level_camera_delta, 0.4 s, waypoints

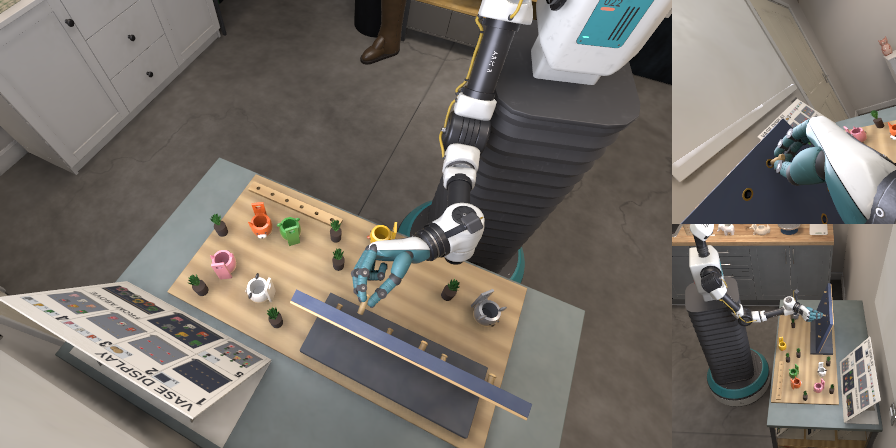R 53 634 225, -43 22 -87, -89 -24 38, 0, tips 15 42 124, 24 59 125, 7 54 125, -10 43 56, -22 42 51. Base. Camera 914, -1 86 50, 100 1 0

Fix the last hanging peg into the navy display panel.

R499501496502500499500t502507497i499493497m500500500r500500500l501499501 B500500500
